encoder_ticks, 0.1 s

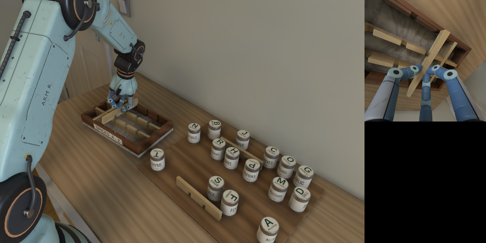R joints -32 39 91 18 47 -78, 438 351 84, -12 24 -96, -11 96 25, 3, tips 0 -15 146, 6 5 145, -4 5 145. Torso joints 317. Base. Camera 26 -410 678, 54 57 -62, 73 -69 1
1688,2489,3083,2258,2578,1158,3,0,-15,146,6,5,145,-4,5,145,317,0,0,2048

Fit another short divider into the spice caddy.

1690,2487,3092,2260,2568,1170,27,0,12,129,-21,-12,120,23,-14,118,317,0,0,2048
